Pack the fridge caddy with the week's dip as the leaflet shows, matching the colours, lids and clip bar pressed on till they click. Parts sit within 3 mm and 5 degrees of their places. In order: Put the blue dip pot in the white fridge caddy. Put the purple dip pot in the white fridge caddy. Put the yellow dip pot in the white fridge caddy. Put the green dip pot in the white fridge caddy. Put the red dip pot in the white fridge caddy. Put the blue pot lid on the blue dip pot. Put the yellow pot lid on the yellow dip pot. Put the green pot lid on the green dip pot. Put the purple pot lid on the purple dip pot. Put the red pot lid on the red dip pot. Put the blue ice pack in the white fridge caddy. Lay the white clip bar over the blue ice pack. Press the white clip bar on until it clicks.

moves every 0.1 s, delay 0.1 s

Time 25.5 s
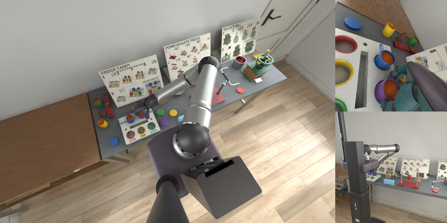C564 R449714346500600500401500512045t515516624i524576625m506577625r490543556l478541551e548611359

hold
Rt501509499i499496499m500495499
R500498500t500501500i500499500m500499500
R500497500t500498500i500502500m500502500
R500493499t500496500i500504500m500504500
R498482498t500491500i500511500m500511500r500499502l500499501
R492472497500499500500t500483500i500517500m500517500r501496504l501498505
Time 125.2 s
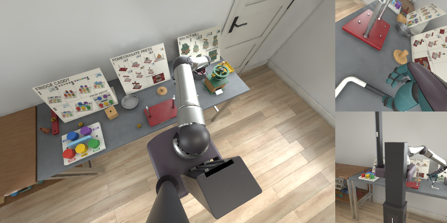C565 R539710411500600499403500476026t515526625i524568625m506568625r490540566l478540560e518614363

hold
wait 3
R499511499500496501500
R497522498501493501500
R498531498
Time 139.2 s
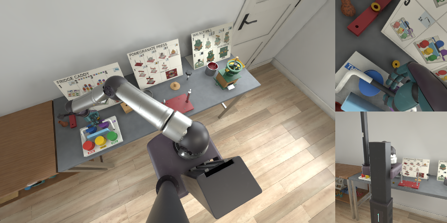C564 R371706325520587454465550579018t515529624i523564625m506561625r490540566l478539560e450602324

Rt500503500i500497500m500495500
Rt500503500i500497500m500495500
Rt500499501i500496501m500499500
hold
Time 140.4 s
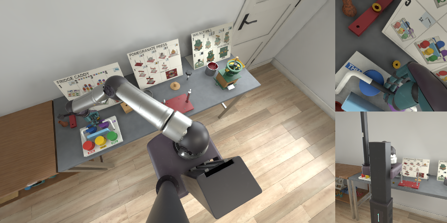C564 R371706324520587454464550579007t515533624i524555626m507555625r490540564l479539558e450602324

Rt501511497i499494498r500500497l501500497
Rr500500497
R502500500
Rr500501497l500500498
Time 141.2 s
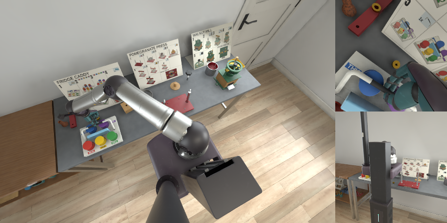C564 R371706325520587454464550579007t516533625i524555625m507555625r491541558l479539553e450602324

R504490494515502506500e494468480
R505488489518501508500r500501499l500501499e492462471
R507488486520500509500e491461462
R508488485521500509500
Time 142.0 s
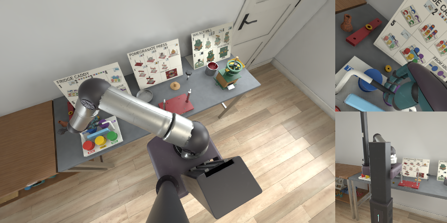C564 R374701319503600493461508592007t516533624i524555625m507555625r490542556l478541551e445581303

R504496492
R503497496505500502500
hold
hold
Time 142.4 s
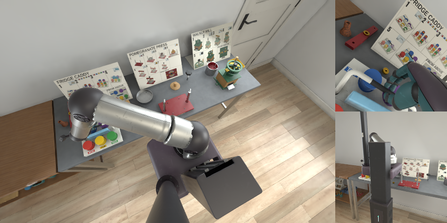C564 R375700317498600504461496592007t516533624i524555625m507555625r490542556l478541551e443579293

hold
R504498494508500503500
R507497488515499506500m499495497r500501500l500501500
R510497482521499508500
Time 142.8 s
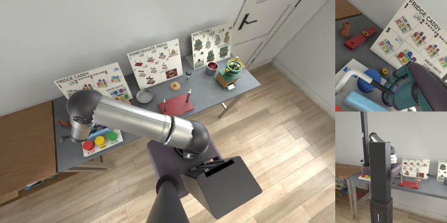C564 R375699316496600508461491592007t516533624i524555625m507555625r490542556l478541551e443579291

R510498481522500509500e493513445
R510500482521500509500
R509501483519500509500
R507504486515500508500
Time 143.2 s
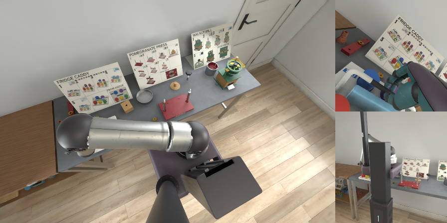C564 R378699312487594533462465586007t516533624i524555625m506555625r490543556l478542551e440582274

R505505490511500506500
R503506494507500503500
R503505498
hold
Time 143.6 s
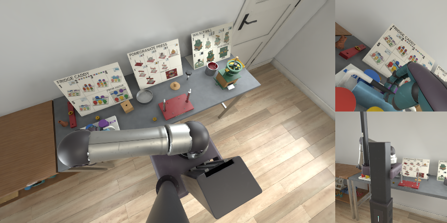C564 R379701309481588544465452580007t516533625i524555625m506555624r490543556l478542551e439589264

hold
hold
Rt501509497i499496498m500496498
R501498500499500500500t500503499i500499499m500499499
R501497499498500500500t500499500i500501500m500501500
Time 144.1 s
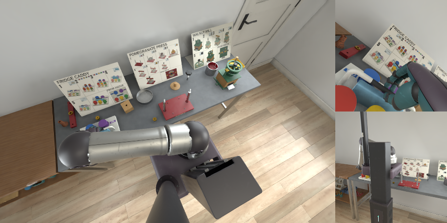C564 R379701309481587545465451580007t516533624i524555625m506555624r490543556l478542551e439590264

R501495499495500499500t500497500i500503500m500503500
R502495496493500497500t500495500i500505500m500505500
R503495493491500496500t500495500i500509500m500508500r500499502l501498502
R505497490491499496500t500498500m500507501r500498506l500499503
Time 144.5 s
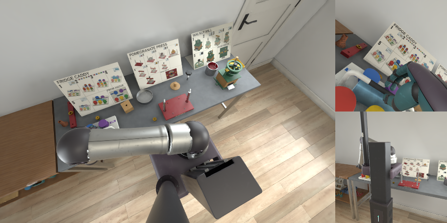C564 R379700308483590540464457583015t515529625i524559625m506559624r490543556l478542551e439587266

R505499490492499497500r500499504l500498505
R505502492l500499503
R503504495497500499500r500500502
R502505498l501500502
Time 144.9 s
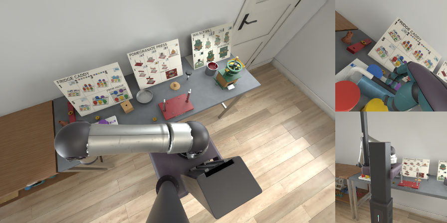C564 R380700305485594532462465586022t515528624i524565625m506565625r490541561l478540556e440583268

R501506499r500500502
R501508500r500500502
R501509499r500500502l500500502
R502510499r500500502
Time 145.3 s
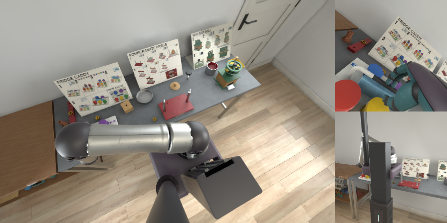C564 R380701304485594532462465586023t516528624i524565625m506566624r490541563l479540558e440583269

R502511499
Ri499500500m500499502r500499501
R502511500i499499500
Rm500499503
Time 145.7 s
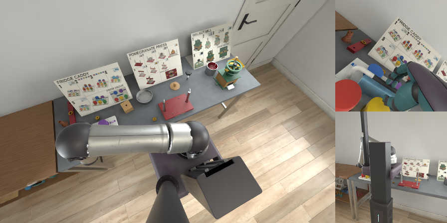C564 R379701304485593533462464586023t516528624i524566625m506566624r490541565l478540559e439584269

Rm501499503
hold
R502508499t499494500i500506500m501506504
R502498499t499482500i500521500m501521504
R502485499t500483500m501525503e506483501
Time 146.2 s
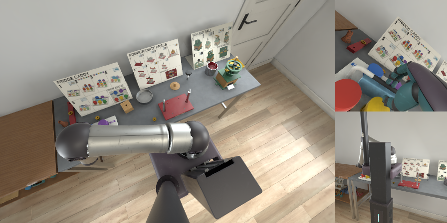C564 R380702304485593533462464585029t515524625i523569626m506567624r490540566l478540559e439585268

R502464499496500498500i500511499m501523501e513465506
R505446494493500497500i500502500m500503498e521449512
R507437489489500495500i500499500m499495498e529441520
R509439486486500494500e532444525
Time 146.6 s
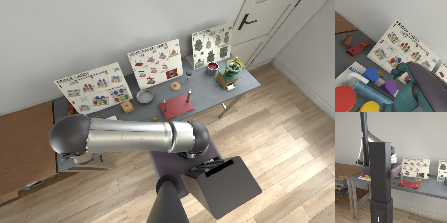C564 R381690303488595527461470587062t515510625i524585625m507589626r490540566l478540559e444575270

R507449487487500495500
R506461490490500496500
R503477494
R502489497
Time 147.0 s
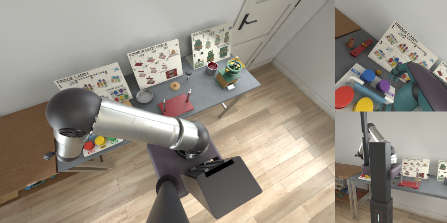C564 R383673298493599513460485591060t515509625i524584625m506585625r490540566l478540559e454558277

hold
hold
hold
hold
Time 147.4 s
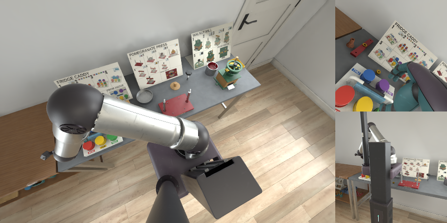C564 R383672297494599512460486591060t515509625i524584625m506585625r490540566l478540559e455556278

hold
hold
hold
hold
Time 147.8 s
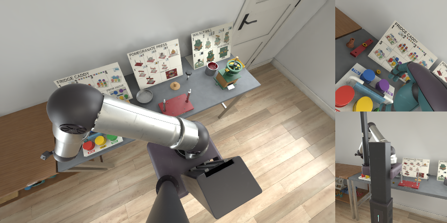C564 R383672298494599513460486591060t515509625i524584625m506585625r490540566l478540559e455556278

hold
hold
hold
hold
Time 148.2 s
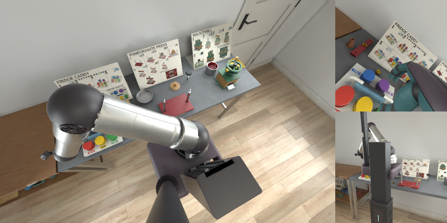C564 R383672298494599513460486591060t515509625i524584625m506585625r490540566l478540559e455556278

done
